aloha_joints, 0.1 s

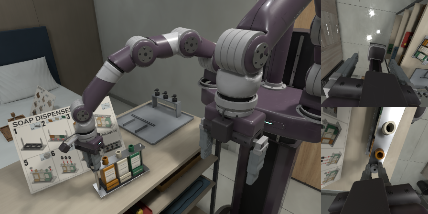R joints 19 62 19 53 0 46 140, 556 -355 142, 0 0 -100, -36 93 0, 22. L joints -9 23 5 97 0 55 9, 467 122 384, 0 0 -100, 0 -100 0, 94. Torso joints 840. Base. Camera 795 290 692, -60 -66 -45, -73 69 -4
[-0.161, 0.405, 0.085, 1.685, 0.000, 0.966, 0.161, 1.00, 0.324, 1.082, 0.330, 0.925, 0.003, 0.805, 2.445, 0.24, 0.840, 0.000, 0.000, 0.000]

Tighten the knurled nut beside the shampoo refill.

[-0.161, 0.406, 0.085, 1.685, 0.000, 0.966, 0.161, 1.00, 0.324, 1.082, 0.328, 0.923, 0.005, 0.809, 2.793, 0.00, 0.840, 0.000, 0.000, 0.000]
